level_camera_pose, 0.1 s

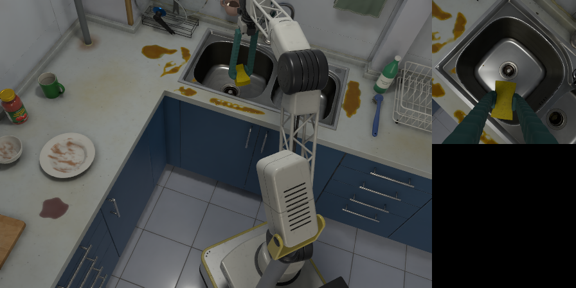R 211 1370 1363, 0 100 0, 96 0 30, 47. Camera 2258, 6 82 57, 100 -7 0
R553843591500600500596500530047

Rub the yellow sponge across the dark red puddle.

R553843591500600500596500530044
